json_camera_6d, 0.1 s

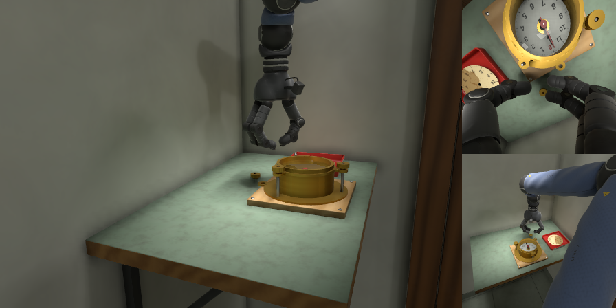R 110 -20 846, 3 97 22, -86 14 -49, 24, tips 0 -24 159, 15 23 160, -15 23 160. Base. Camera 279, -3 -97 -23
{"arm": {"position": [0.110, -0.020, 0.846], "rotation": [0.511, 0.175, -0.841, -0.859, 0.143, -0.492], "gripper": 0.024, "thumb": [0.000, -0.024, 0.159], "index": [0.015, 0.023, 0.160], "middle": [-0.015, 0.023, 0.160]}, "base": [0.000, 0.000, 0.000]}

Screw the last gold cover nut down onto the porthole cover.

{"arm": {"position": [0.081, 0.005, 0.883], "rotation": [0.794, 0.119, -0.596, -0.607, 0.204, -0.768], "gripper": 0.024, "thumb": [0.000, -0.025, 0.159], "index": [0.015, 0.024, 0.161], "middle": [-0.015, 0.023, 0.160]}, "base": [0.000, 0.000, 0.000]}
